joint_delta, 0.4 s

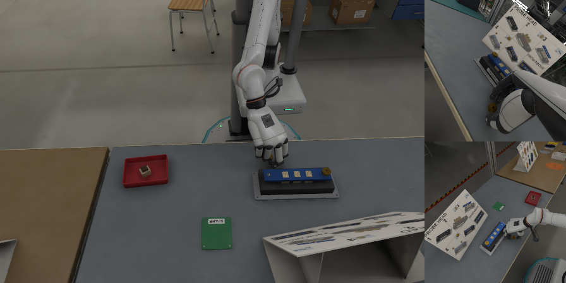R joints 21 -5 132 38 39 -89, 510 -58 24, -1 1 -100, 93 37 -1, 40, tips 21 36 177, 34 97 178, 9 97 178, -14 57 94, -30 55 84. Torso joints 358. Base. Camera 1148 -279 840, -66 2 -75, 7 100 -4

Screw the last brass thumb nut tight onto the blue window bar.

R501500500502500498489t500505500i500493500m500495500r500500500l500500500 B500500500
